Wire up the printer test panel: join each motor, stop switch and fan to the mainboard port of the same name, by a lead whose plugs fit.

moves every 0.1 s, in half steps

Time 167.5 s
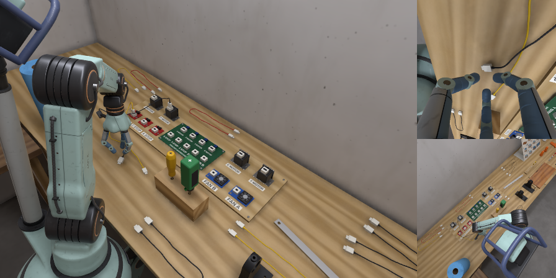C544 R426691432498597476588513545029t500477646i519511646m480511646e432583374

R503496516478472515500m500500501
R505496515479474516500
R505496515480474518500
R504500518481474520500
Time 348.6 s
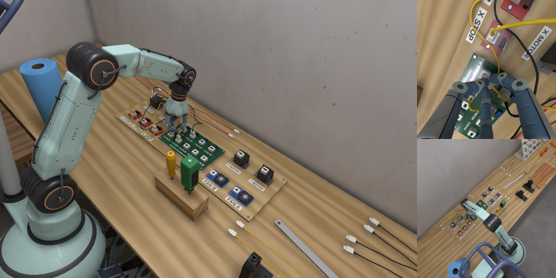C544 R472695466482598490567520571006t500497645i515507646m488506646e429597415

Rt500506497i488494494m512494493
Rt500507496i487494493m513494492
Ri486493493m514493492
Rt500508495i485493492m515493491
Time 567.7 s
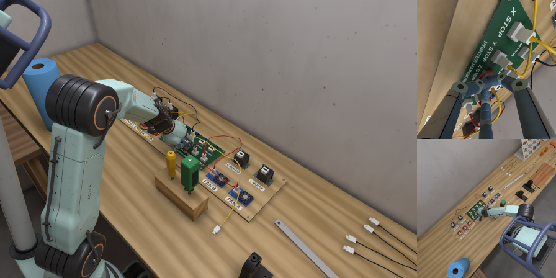C544 R485697446535588533559452565003t500498644i513506644m488505645e443587360

R503510503495500504500
R499514498510500489500
R497512499507500492500
R501508502495500504500
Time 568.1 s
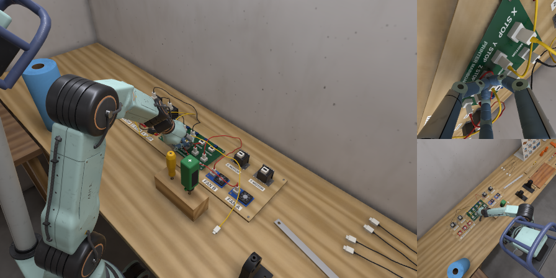C544 R485697446536587534559451564003t500498644i513507644m488505645e443587360

R504506505i475492484
hold
hold
R501508502497500503500
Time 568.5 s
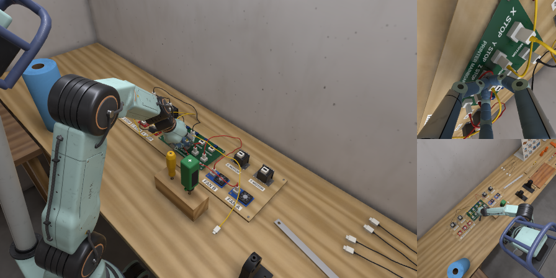C544 R486697446534589532560454565003t500498644i513506644m488505645e444588361

R504508505491500509500
R505510506486500513500
R503512501498500501500
R499514498512500488500
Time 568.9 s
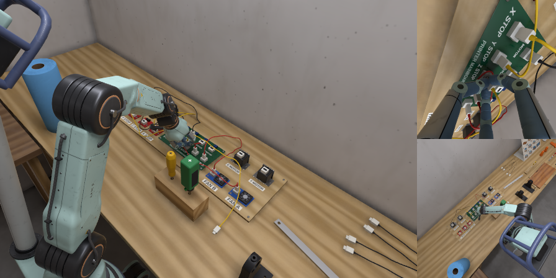C544 R486697446531591528562458567003t500498644i513506644m488505645e444588362

R500510500502500499500
R504508505484500514500
R506506508484500514500
hold
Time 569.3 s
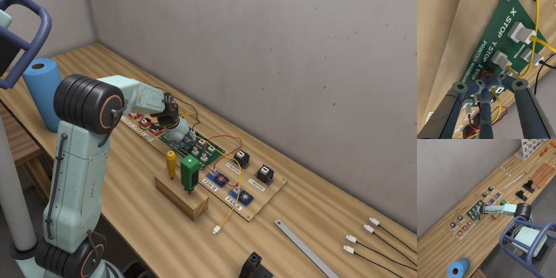C544 R486697446528593525563463568004t500498644i513506644m488505645e445589363

hold
hold
R500510500505500496500
R498512496515500484500
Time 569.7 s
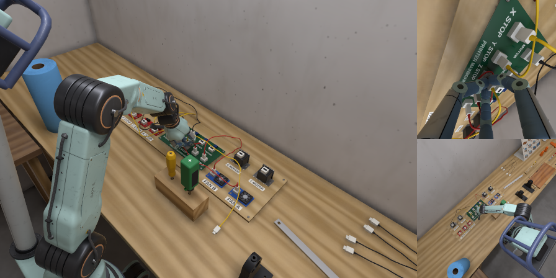C544 R486697446529592526563462568004t500498644i513506644m488505645e445589363

R497512497514500487500
R500510500502500499500
R503506503494500505500
hold
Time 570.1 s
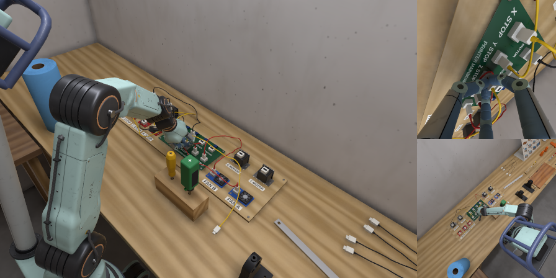C544 R486697446532590530561456566003t500498644i513506644m488505645e444588361

hold
hold
R501510502503500497500
R499512498511500490500
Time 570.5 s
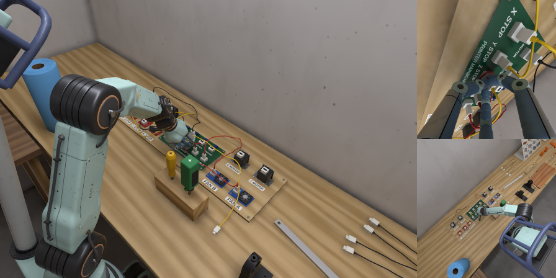C544 R486697446533589530561455566004t500498644i513506644m488505645e444588361

R500510500506500495500
R504508505491500509500
R504508505
R500512500506500493500
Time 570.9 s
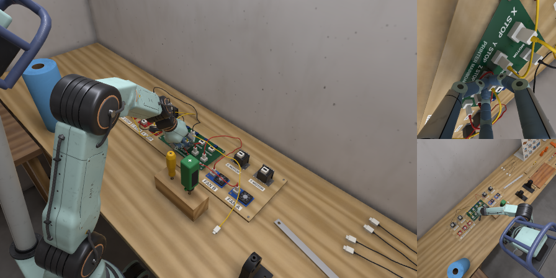C544 R486697446532590530561457566004t500498644i513506644m488505645e444588362

R498514496514500487500
R497512499509498491500
Rt500511492i480490489m521490487
hold
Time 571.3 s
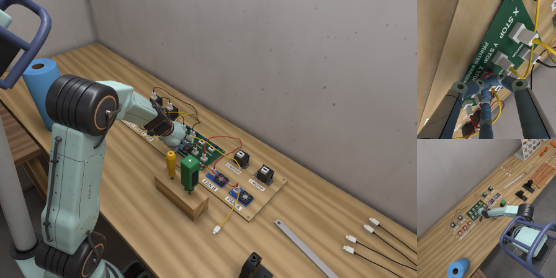C544 R485698446538585536557448563003t500498644i513506644m488505645e443587360

hold
hold
R503508503495502504500
R504510505493502508500
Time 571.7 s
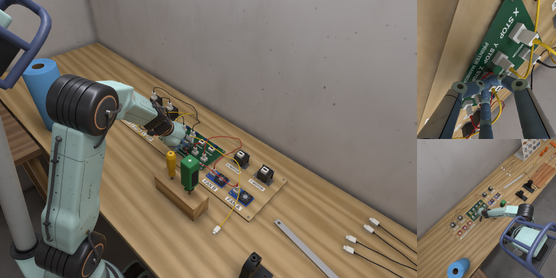C544 R485698446537586535558449563003t500499643i513506644m488505645e443587360

R503510503497500503500
R502510499503500497500
R500506500503500497500
R501500502
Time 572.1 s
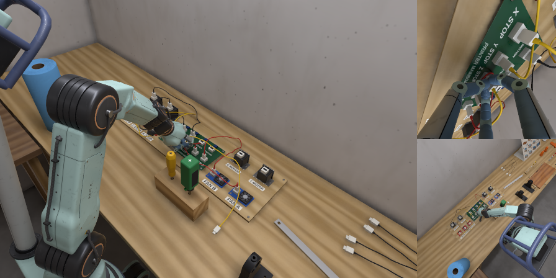C544 R485698446537586535558449563003t500499643i513505644m488505645e443587360

R503496501500500500500
R503496501
R500496500
R500496500
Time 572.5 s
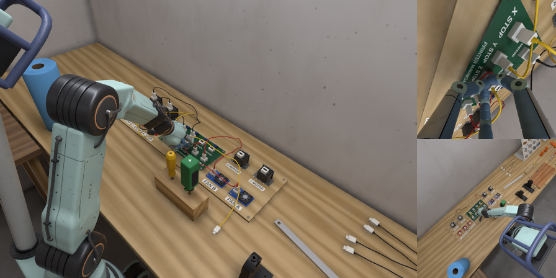C544 R485697446537586535558449563003t500498643i513504645m487504645e443587360

hold
hold
R500500500
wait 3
Rt500506496i487495493m513495493
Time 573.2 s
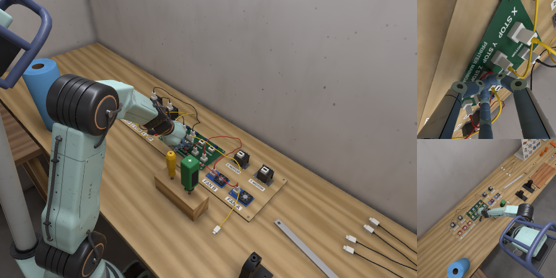C544 R485697446537586535558449563004t500498643i513504645m487504645e443587360

R500498500t500501499i498499499m502499499
Rt500498500i501501500m499501500
Rt500496500i503502500m497502500
Rt500488501i506505500m494505500
Rt500484502i508507500m493507500
Rt500487503i505505501m496505501
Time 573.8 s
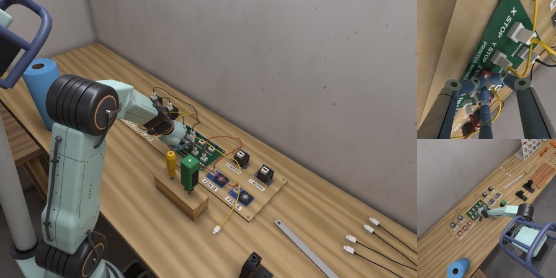C544 R485697446537586535558449563019t500487644i519509645m482508646e443587360

Ri500502501m500502501
Rt500497501i497500501
Rt500498501
Rm501500500
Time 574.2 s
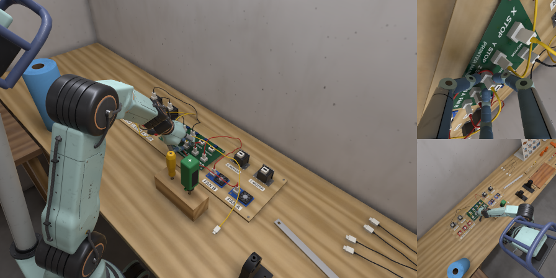C544 R485697446537586535558449563026t500480646i518511646m481510646e443587360

hold
R496494495
R487474486
R486452474498498496500
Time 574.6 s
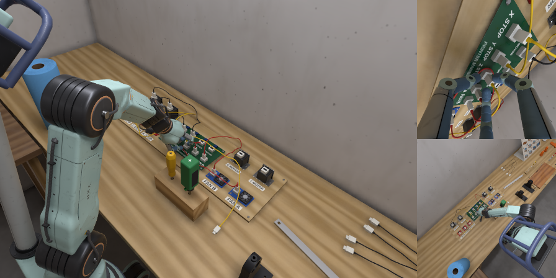C544 R484693444538586535558448563026t500479647i518510646m482510646e442586357

R500434458489498490500
R524428447479500488500
R550436442473504488500
R569446439470508492500i501500500m500501500
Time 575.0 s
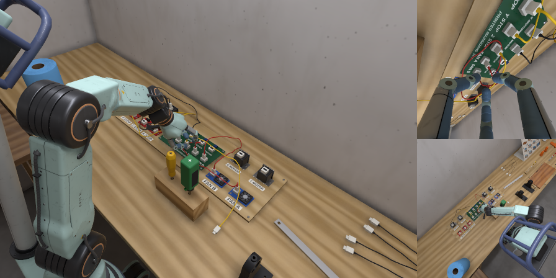C544 R491679432545586522554454570026t500479647i518510646m482510646e438582347

R574456437469512495500
R574464432466514498500
R571474430464514503500
R566486429465516510500
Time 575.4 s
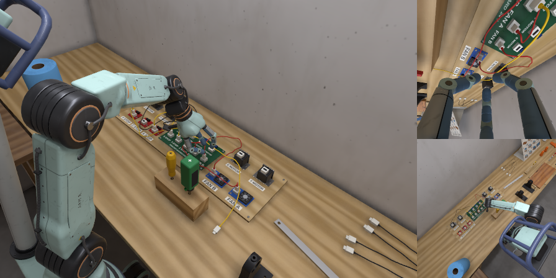C544 R506672417545589496561472574026t500479647i519510646m482511647e440583347

R559496428467516513500
R556502430467514515500
R555504428469514519500
R554506431473514522500
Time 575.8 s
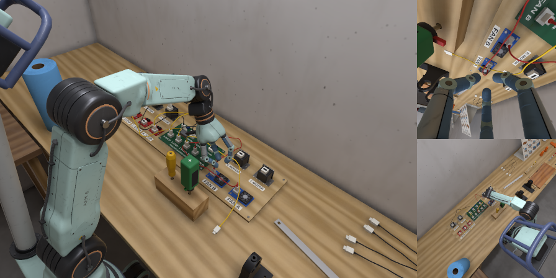C544 R518672401531591472571498571026t500479647i519510646m482511647e446586353

R554506431474516525500
R552506432477516526500
R546510432480514527500
R535516433481514531500
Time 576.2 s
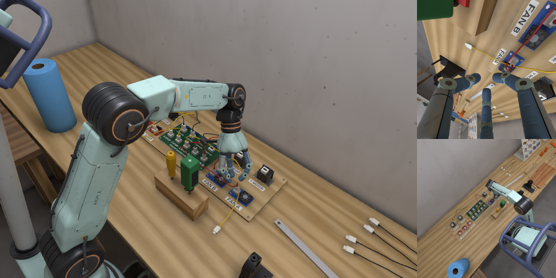C544 R528674385508589455576524561026t500479647i519510646m482511647e458591359

R519524441484510532500
R504532447485508534500
R491536458487504535500
R484538466488502536500
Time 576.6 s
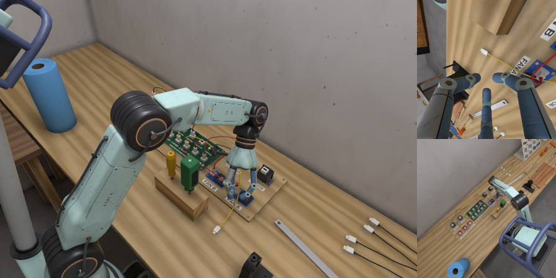C544 R527681374484583446569549554026t500479647i519510646m482511647e469598362

R480538472490502536500
R479540474490502536500
R481540478491502537500
R482544480494502538500
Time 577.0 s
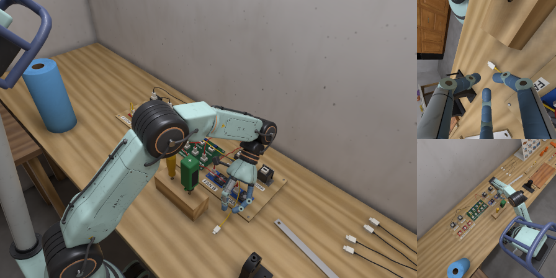C544 R522689369461571441553569548026t500479647i519510646m482511647e478606365

R484548481495504537500
R486548484495504531500
R490544489498502519500
R494538492
